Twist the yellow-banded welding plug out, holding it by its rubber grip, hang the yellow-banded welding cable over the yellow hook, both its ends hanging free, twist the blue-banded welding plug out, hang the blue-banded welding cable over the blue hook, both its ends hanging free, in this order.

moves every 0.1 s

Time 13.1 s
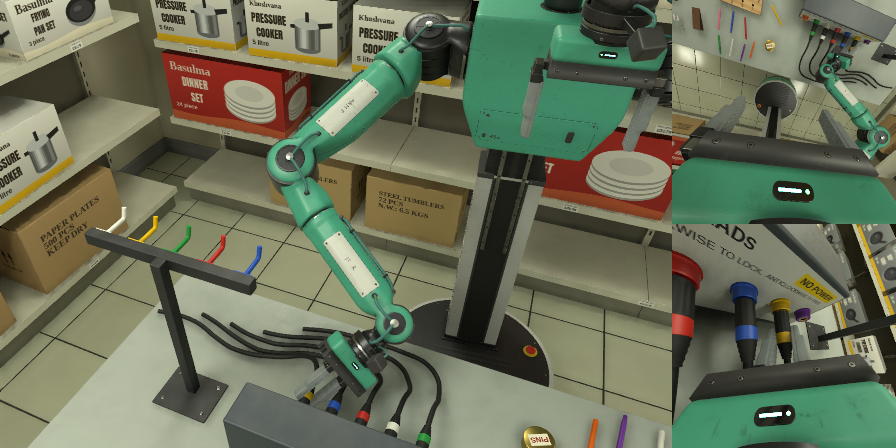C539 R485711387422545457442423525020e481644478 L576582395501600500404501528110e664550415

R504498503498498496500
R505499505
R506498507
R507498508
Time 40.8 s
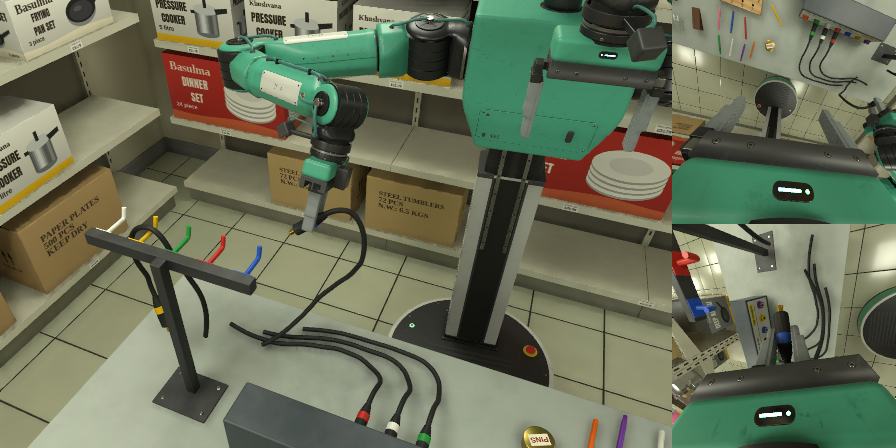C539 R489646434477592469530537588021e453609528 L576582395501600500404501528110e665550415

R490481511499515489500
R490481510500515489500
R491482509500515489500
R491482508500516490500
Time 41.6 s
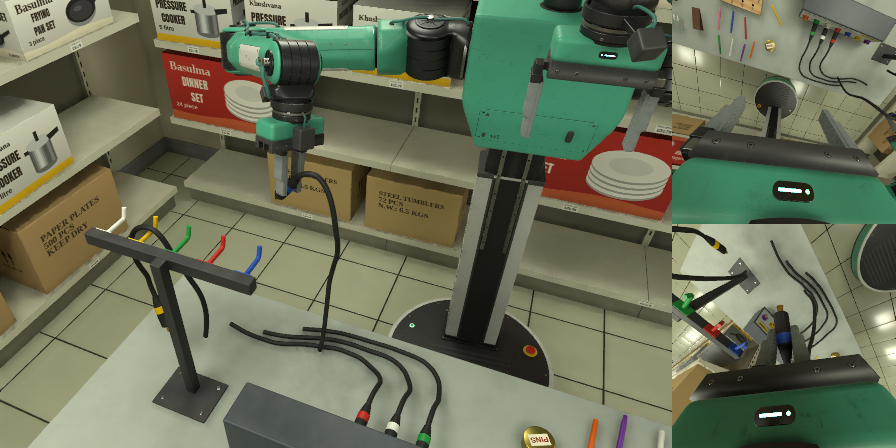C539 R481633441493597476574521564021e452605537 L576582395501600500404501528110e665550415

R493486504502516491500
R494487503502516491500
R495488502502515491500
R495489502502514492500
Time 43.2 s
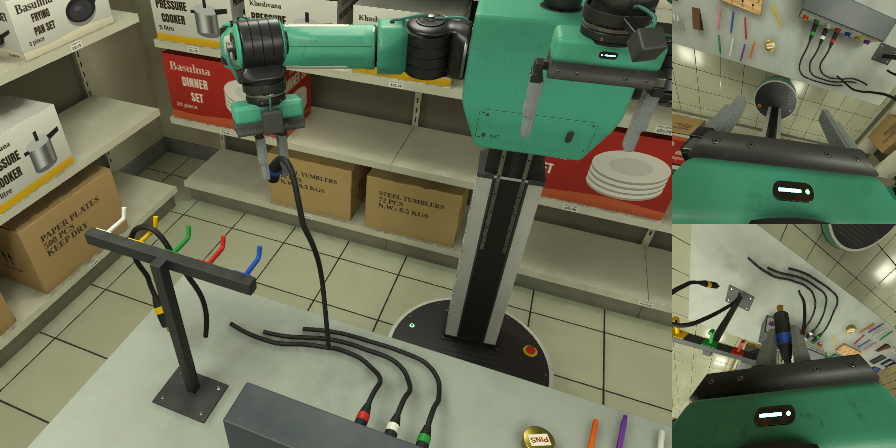C539 R476625442506598481595500531021e452603537 L576582395501600500404501528110e665550415

hold
hold
hold
hold
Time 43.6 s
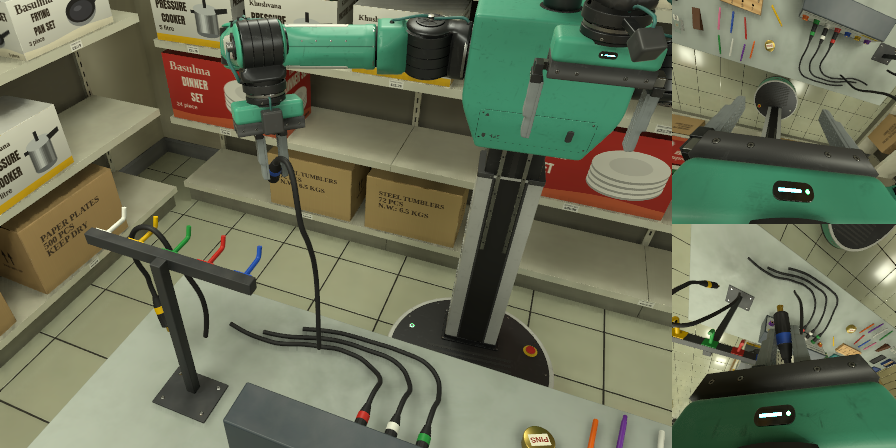C539 R476625442506598481595500531021e452603537 L576582395501600500404501528110e665550415

hold
hold
hold
hold
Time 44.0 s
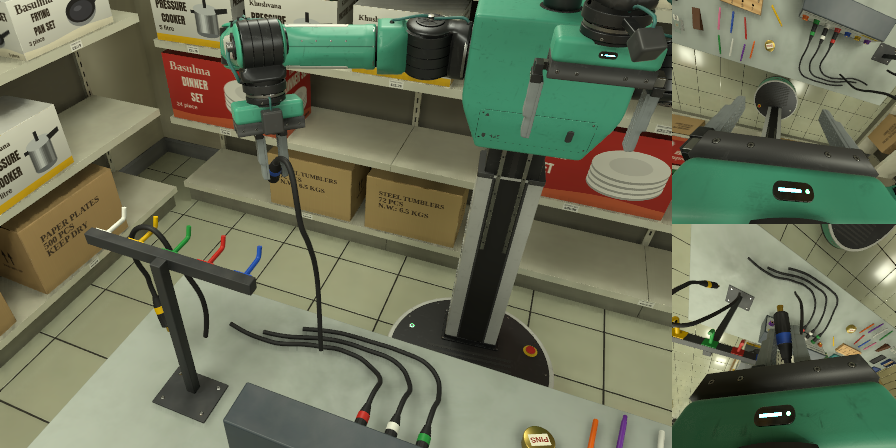C539 R476625442506598481595500531021e452603537 L576582395501600500404501528110e665550415

hold
hold
R498499497499501500500
R492499491
R485500483499502500500
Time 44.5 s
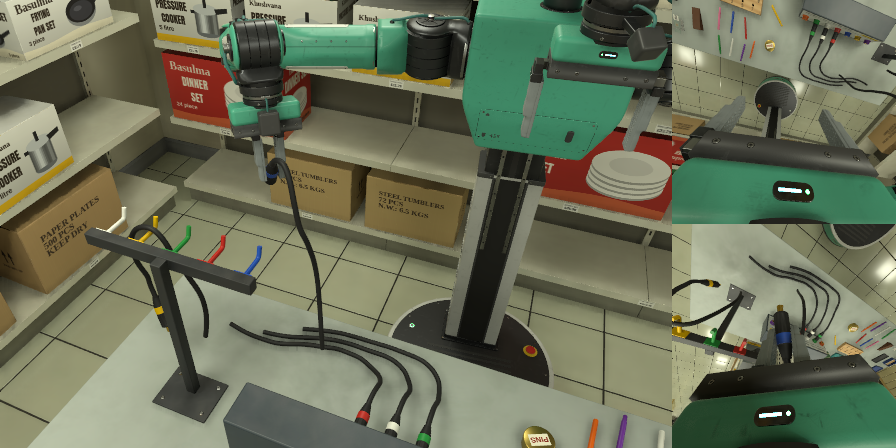C539 R474625441506598480595500530021e452604536 L576582395501600500404501528110e665550415

R482501476499503500500
R483501472
R485501470499501501500
R486502472499502501500
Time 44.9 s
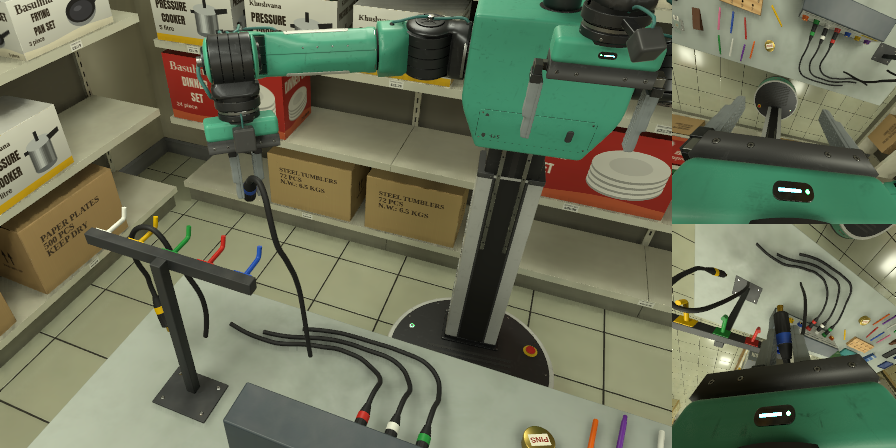C539 R465626428506598480596500527021e453605526 L576582395501600500404501528110e665550415

R486503478
R482506490
R480510502498500500500
R482515511496501499500
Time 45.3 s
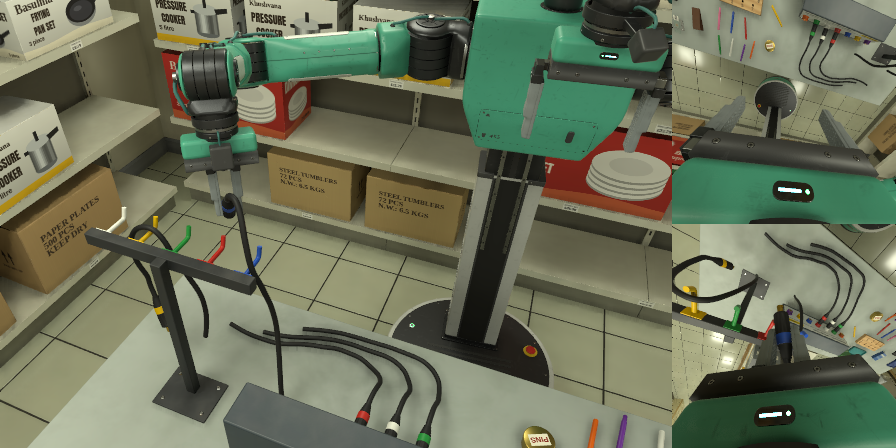C539 R458629422505598479596500526021e453607522 L576582395501600500404501528110e665550415

R486519517495501499500
R495524520494502499500
R503527520493503498500
R507530519492503498500
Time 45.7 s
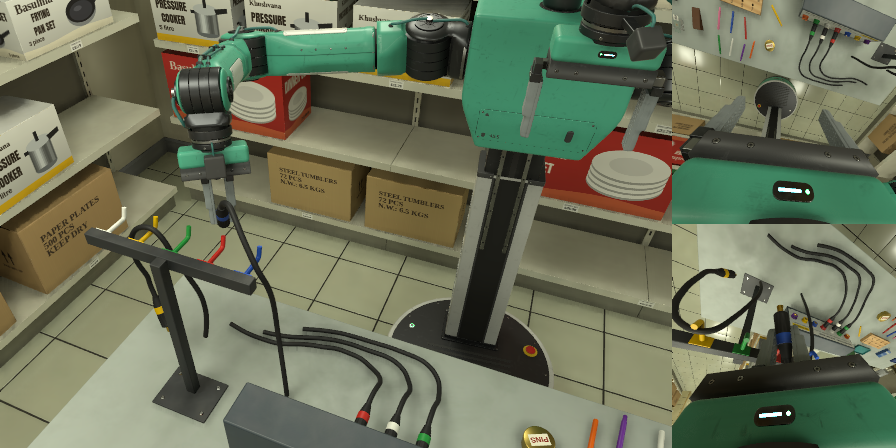C539 R454641430506595470597501523021e452608537 L576582395501600500404501528110e665550415

R508533517491503498500
R509536513491503498500
R510538509491504498500
R510540504490504498500
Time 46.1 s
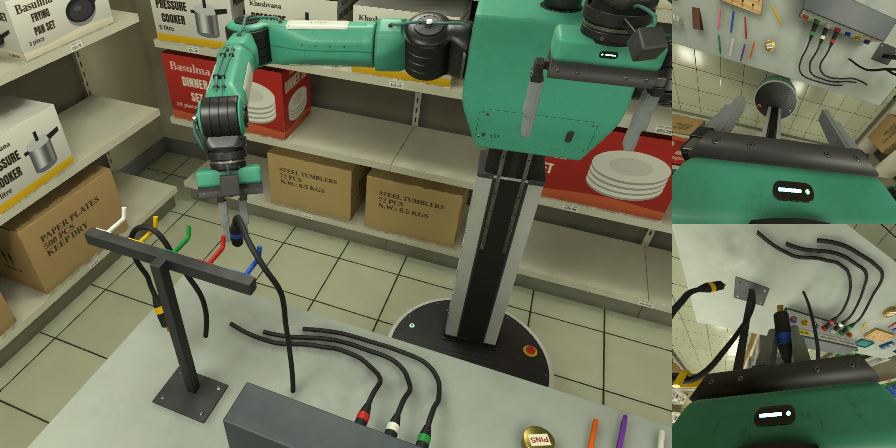C539 R457655435507591459598501519021e454606551 L576582395501600500404501528110e665550415

R510541499490503498500
R510540494491503498500
R510540489491504498500
R509539486492503499500
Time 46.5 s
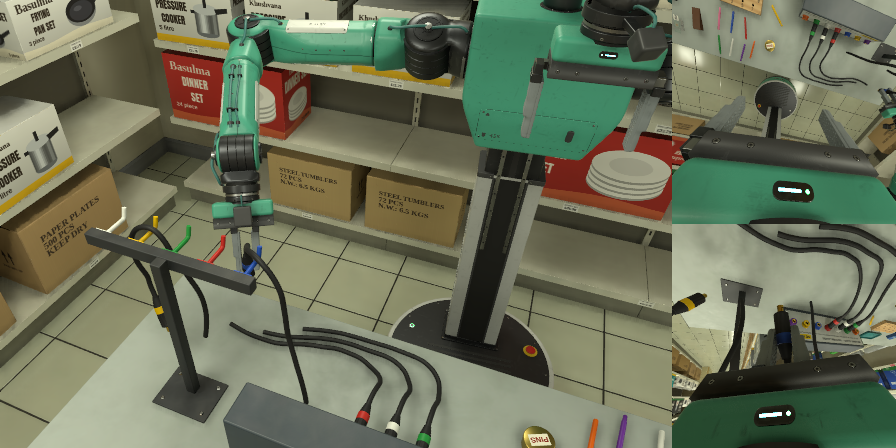C539 R461675432507583445599500512021e454607552 L576582395501600500404501528110e665550415

R508536484492503500500e498514482
R506533481493503500500e498514478
R505529478494502499500e499518476
R503528477495502500500
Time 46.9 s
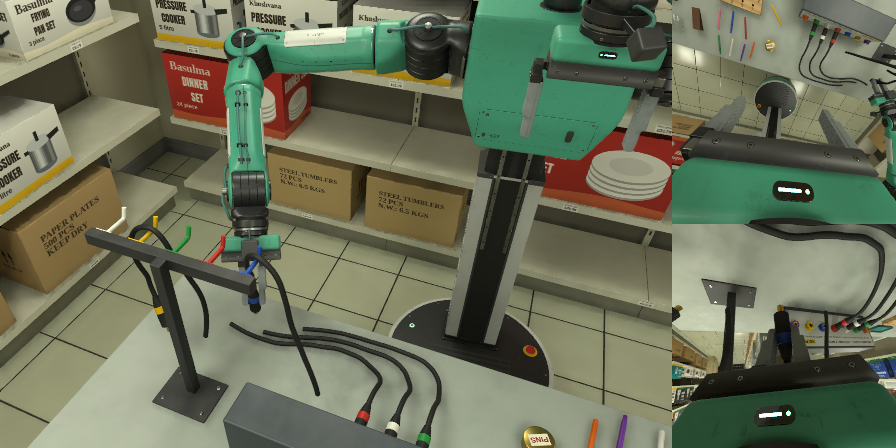C539 R462688425505577437600500509021e453613545 L576582395501600500404501528110e665550415

R503527477495502500500
R503526478495502500500
R502524480496502500500
R502518485497502500500
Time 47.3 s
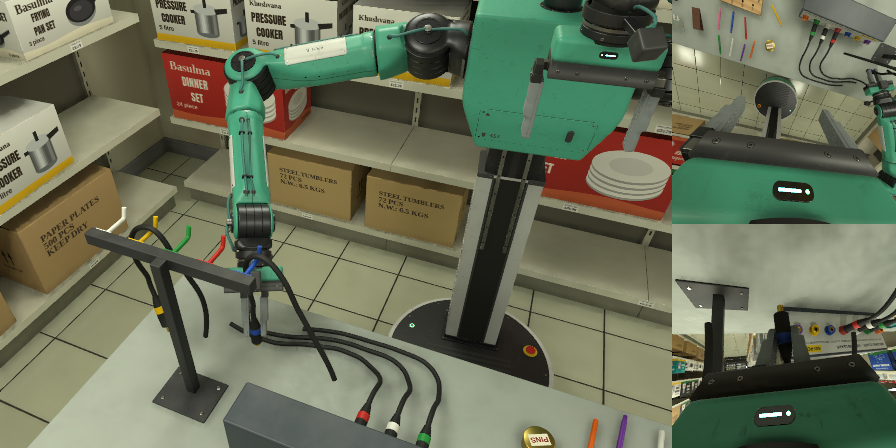C539 R463700414504572430600500506021e454622536 L576582395501600500404501528110e665550415

R502511490498501500500
R502505495
hold
hold
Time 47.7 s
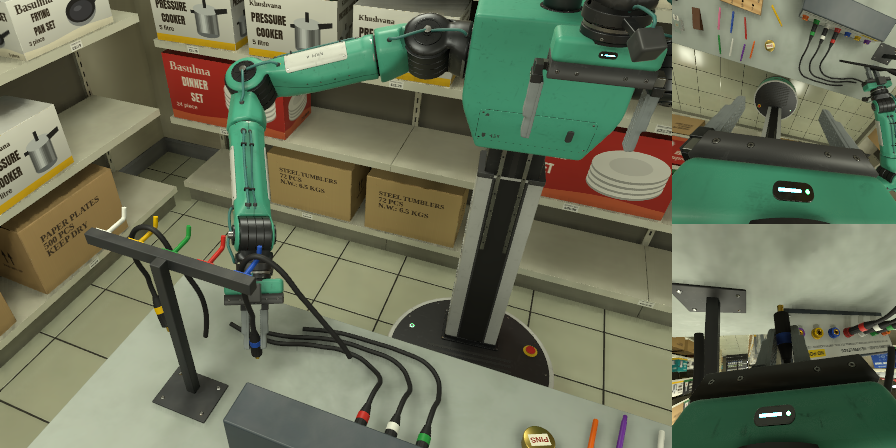C539 R463704411503570429600500505021e455625533 L576582395501600500404501528110e665550415

R502499501
hold
hold
hold
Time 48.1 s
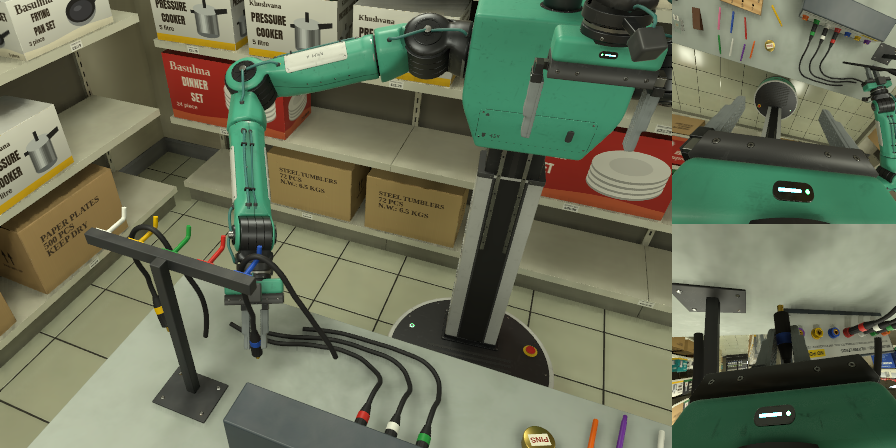C539 R463704411503570429600500505021e455625533 L576582395501600500404501528110e665550415

hold
hold
hold
hold
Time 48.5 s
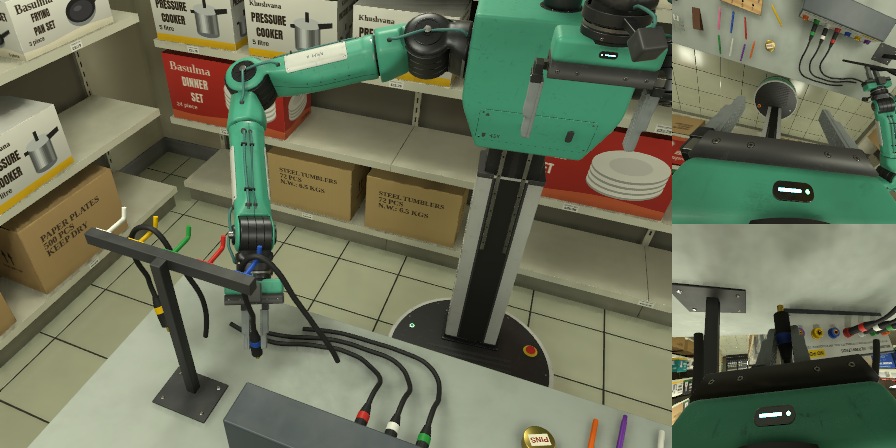C539 R463704411503570429600500505021e455625533 L576582395501600500404501528110e665550415

hold
hold
hold
hold
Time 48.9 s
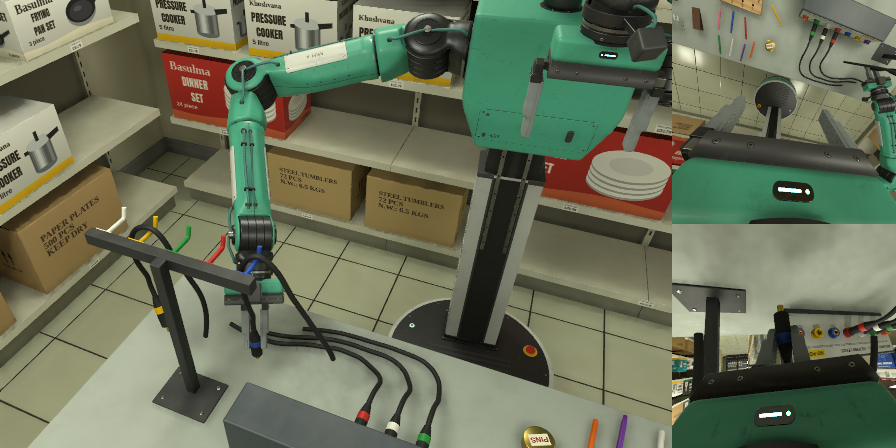C539 R463704411503570429600500505021e455625533 L576582395501600500404501528110e665550415

hold
hold
R502499501500500501530
hold
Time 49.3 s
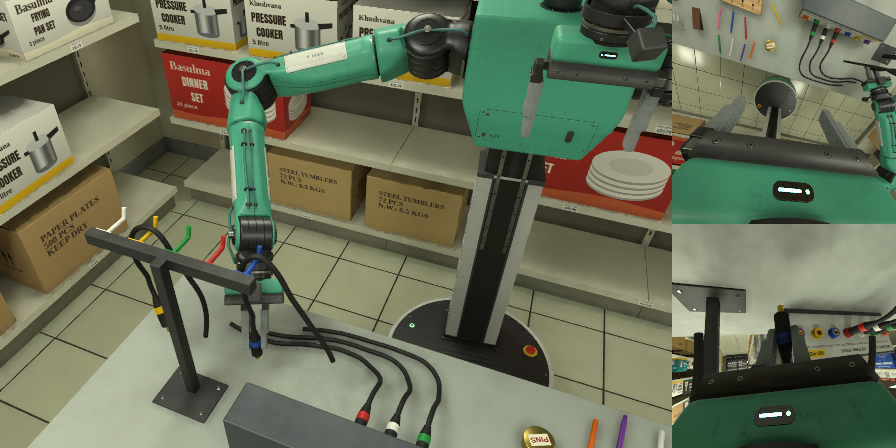C539 R463704411503570429600500505031e455625533 L576582395501600500404501528110e665550415

hold
hold
R501498501
R502495505
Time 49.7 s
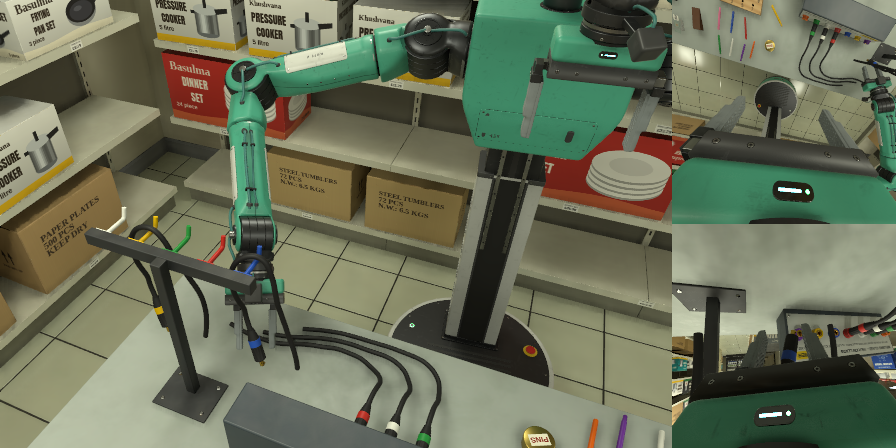C539 R463704411503571429600501505051e455625533 L576582395501600500404501528110e665550415

R502492511
R503487520
R505483528
R507480534
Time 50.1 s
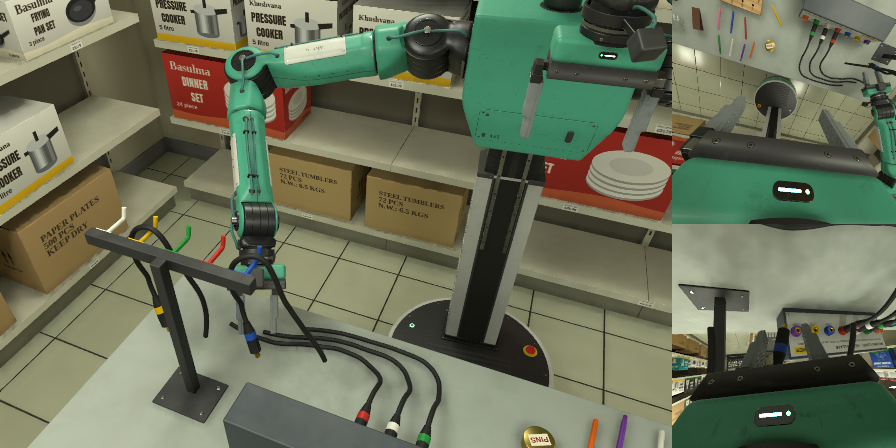C539 R464699419503571429600501505051e454620541 L576582395501600500404501528110e665550415

R508478537
R509476540
R510477541
R510479538
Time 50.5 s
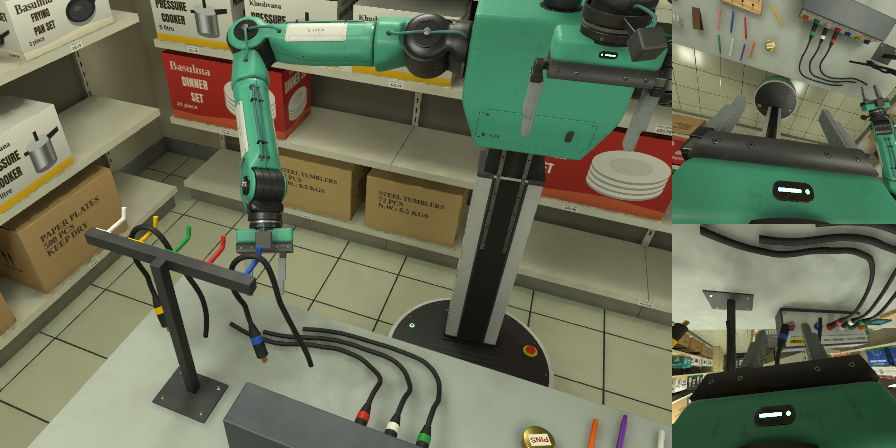C539 R467689435503570429600501504051e455607556 L576582395501600500404501528110e665550415

R509482534
R507487525
R505491515
R503496507
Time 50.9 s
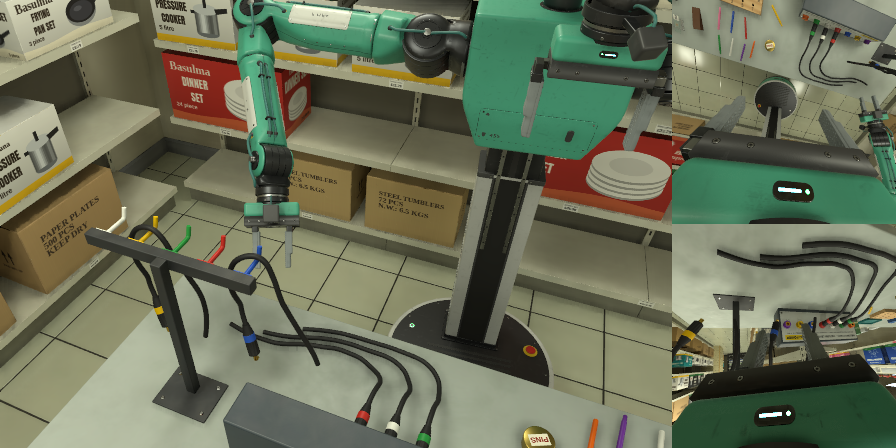C539 R470684446503571429600501504051e457598564 L576582395501600500404501528110e665550415

hold
hold
hold
hold
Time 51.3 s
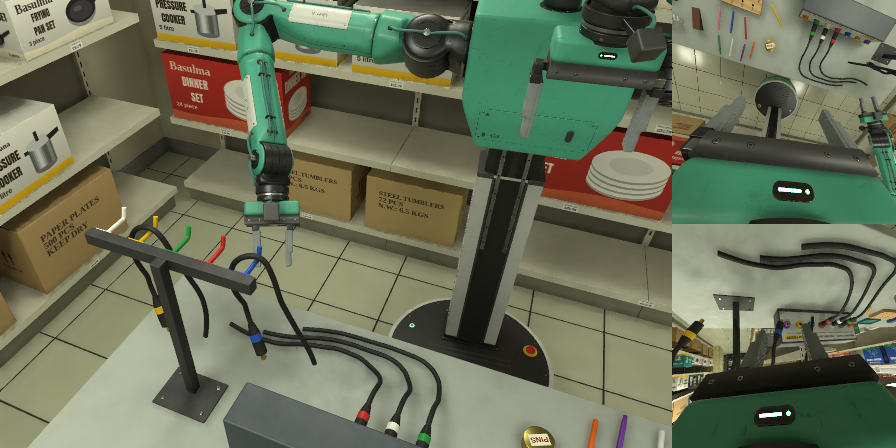C539 R470684447503571429600501505051e457598565 L576582395501600500404501528110e665550415

hold
hold
hold
hold
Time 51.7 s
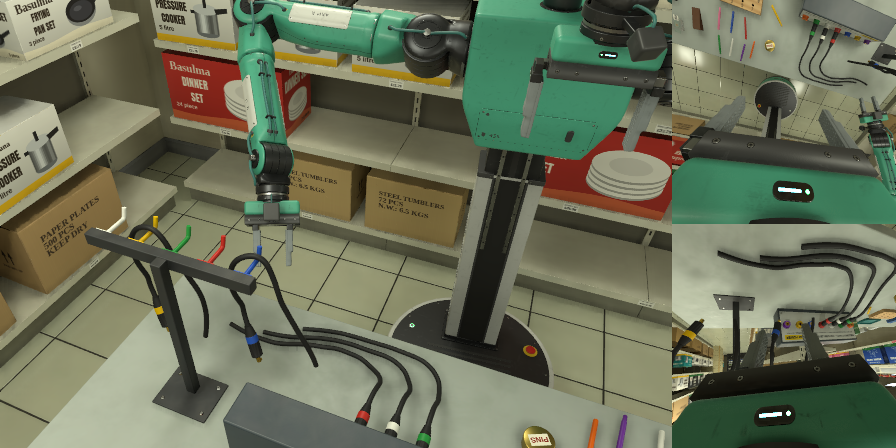C539 R470684447503571429600501505051e457598565 L576582395501600500404501528110e665550415

hold
hold
hold
hold
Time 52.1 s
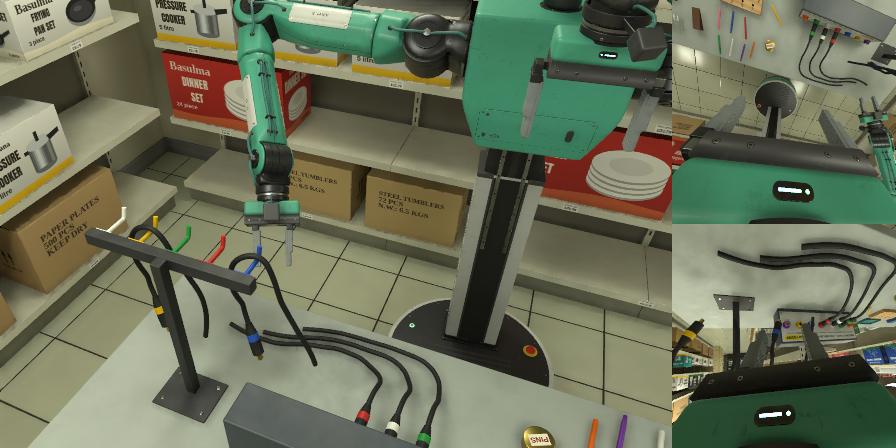C539 R470684447503571429600501505051e457598565 L576582395501600500404501528110e665550415

hold
hold
hold
hold
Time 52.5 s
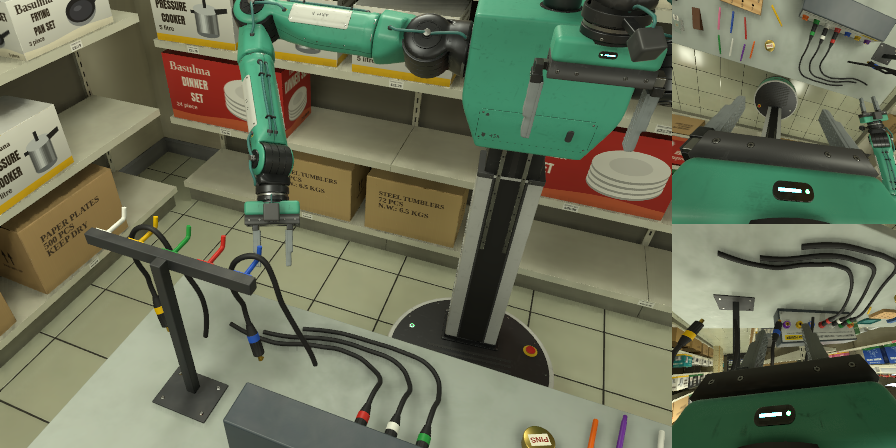C539 R470684447503571429600501505051e457598565 L576582395501600500404501528110e665550415

hold
hold
hold
hold
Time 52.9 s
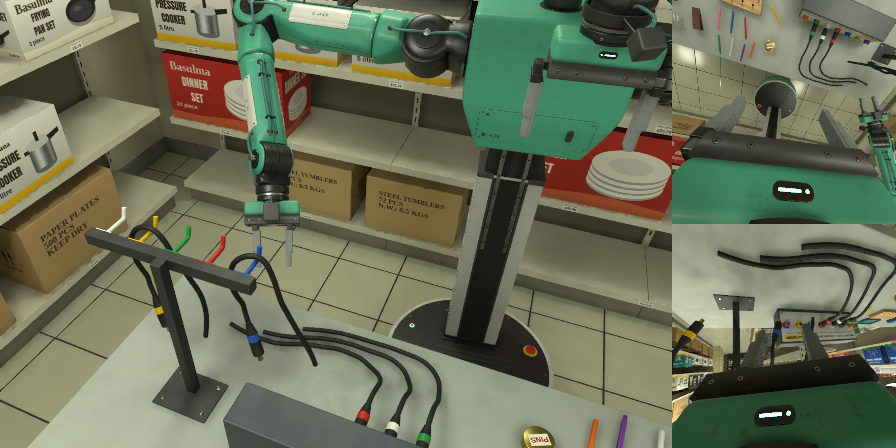C539 R470684447503571429600501505051e457598565 L576582395501600500404501528110e665550415

done
